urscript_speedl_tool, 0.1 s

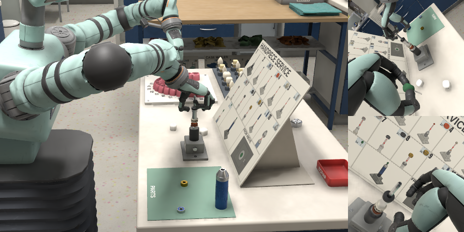R 59 509 1180, 0 98 21, 100 -1 6, 19, tips 14 17 91, 14 60 91, 5 37 62. L 2 458 1412, 0 100 0, -40 0 92, 4, tips 15 -27 90, 16 -48 92, 5 -38 54. Base. Camera 642, 0 40 91, 100 0 0

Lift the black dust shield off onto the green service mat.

speedl(in_tool([0.078, -0.003, 0.020, 0.00, 0.00, 0.00]), a=5) # right
rq_move(205) # right
set_thumb([0.001, 0.021, -0.002]) # right
set_index([0.000, 0.013, 0.000]) # right
set_middle([0.000, 0.000, 0.000]) # right
speedl(in_tool([0.000, 0.000, 0.000, 0.00, 0.00, 0.00]), a=5) # left
rq_move(255) # left
set_thumb([0.000, 0.000, 0.000]) # left
set_index([0.000, 0.000, 0.000]) # left
set_middle([0.000, 0.000, 0.000]) # left
set_base([0.000, 0.000, 0.00])
